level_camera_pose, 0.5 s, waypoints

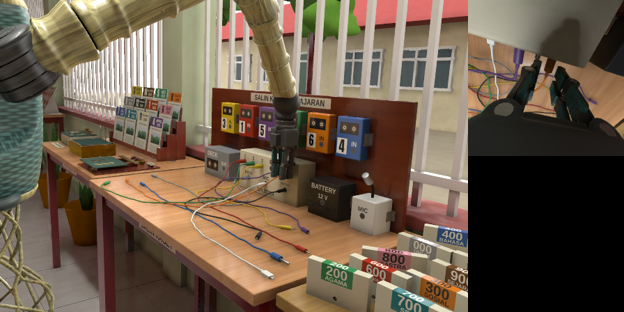R 165 306 1363, -2 100 0, 58 1 -82, 28. Base. Camera 425, 1 18 98, 100 -3 0
R541577591498600500558501418028 B500500500

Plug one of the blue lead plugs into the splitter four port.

R536570587498600500552501415028
